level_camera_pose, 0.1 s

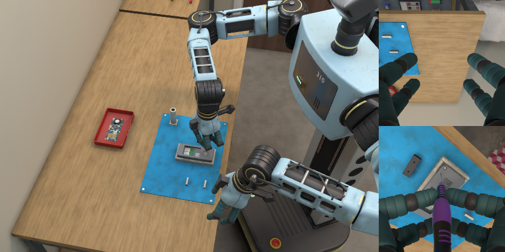R 51 1055 766, -1 100 -2, 45 -1 -89, 3, tips 18 -10 107, 19 9 107, -19 5 109, -19 -5 109. L 78 957 497, -34 94 7, -19 0 -98, 58, tips 19 37 131, 19 -36 131, -19 -37 131, -19 36 131. Base. Camera 1135, 0 79 62, 100 0 0
R513764442499600498545499411003t500500500i500500500m500500500r500500500 L519739374466594507481500402058t500500500i500500500m500500500r500500500 B500500500

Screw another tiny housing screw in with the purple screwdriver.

R514763440500600498577499436000t499510492i508485486m500483483r500517483 L519739374466594506481500402058
